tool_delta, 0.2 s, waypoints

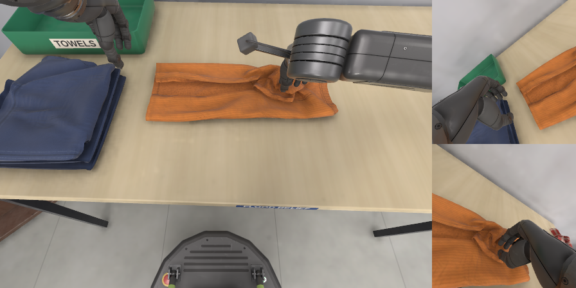R 164 379 367, 3 99 10, 32 -10 94, 7, tips 14 36 123, 22 58 126, 4 58 125, -13 57 121, -27 58 109. L -187 284 358, 0 100 0, 2 0 -100, 39, tips 15 -20 124, 21 -74 125, 4 -74 125, -13 -75 122, -27 -76 110. Base. Head 0 52. Camera 435, 0 88 47, 100 0 0

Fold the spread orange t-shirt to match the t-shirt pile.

R500497507503500502512t500494500i499505499m500505500r500506500l500506500 L500500500500500500499t500500500m500500500r500501500l500500500 B500500500
